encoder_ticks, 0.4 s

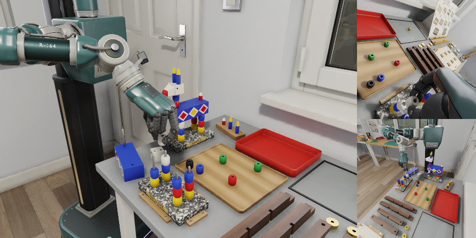R joints 117 65 -118 125 67 -56 56, 503 -180 148, 1 1 -100, 98 21 1, 13, tips 15 33 124, 23 63 125, 6 60 125, -10 42 56, -22 42 51. Torso joints 565. Camera 876 -627 457, -53 74 -41, 82 58 -1
3381,2790,703,3465,2805,1413,2684,13,15,33,124,23,63,125,6,60,125,-10,42,56,-22,42,51,565

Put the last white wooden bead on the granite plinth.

3395,2816,694,3478,2764,1342,2792,0,16,45,120,22,56,123,6,55,123,-10,42,57,-21,41,52,565
